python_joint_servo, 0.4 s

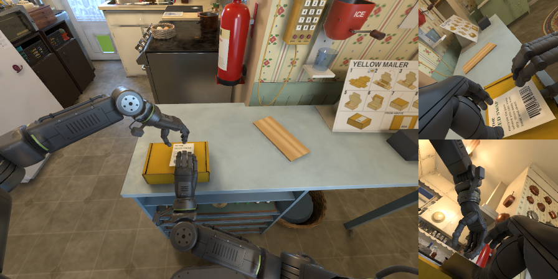R joints 11 7 -69 103 82 69 -86, 442 77 912, 96 6 -26, 26 -9 96, 39, tips 12 13 104, 18 65 105, 3 65 105, -11 66 102, -23 67 92. L joints 76 45 -79 99 98 -59 -23, 514 97 919, -7 -4 -100, -29 96 -1, 36, tips 12 -15 104, 18 -63 106, 3 -64 105, -10 -64 102, -23 -66 92. Torso joints 681. Base. Head -3 48. Camera 142 7 1349, 66 -4 -75, -5 -100 1
right.servo_j([0.183, 0.113, -1.199, 1.798, 1.434, 1.199, -1.503])
right.gripper.move(0.039)
right.move_thumb(0.012, 0.013, 0.104)
right.move_index(0.018, 0.065, 0.105)
right.move_middle(0.003, 0.065, 0.105)
right.move_ring(-0.011, 0.066, 0.102)
right.move_little(-0.023, 0.067, 0.092)
left.servo_j([1.326, 0.783, -1.375, 1.731, 1.708, -1.028, -0.407])
left.gripper.move(0.036)
left.move_thumb(0.012, -0.015, 0.104)
left.move_index(0.018, -0.063, 0.106)
left.move_middle(0.003, -0.064, 0.105)
left.move_ring(-0.010, -0.064, 0.102)
left.move_little(-0.023, -0.066, 0.092)
torso.move(0.681)
base.move(0.000, 0.000, 0.000)
head.move(-0.048, 0.837)

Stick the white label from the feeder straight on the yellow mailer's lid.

right.servo_j([0.184, 0.114, -1.200, 1.800, 1.435, 1.198, -1.504])
right.gripper.move(0.040)
right.move_thumb(0.013, 0.013, 0.105)
right.move_index(0.017, 0.065, 0.105)
right.move_middle(0.003, 0.066, 0.105)
right.move_little(-0.024, 0.067, 0.092)
left.servo_j([1.280, 0.699, -1.416, 1.647, 1.691, -0.999, -0.468])
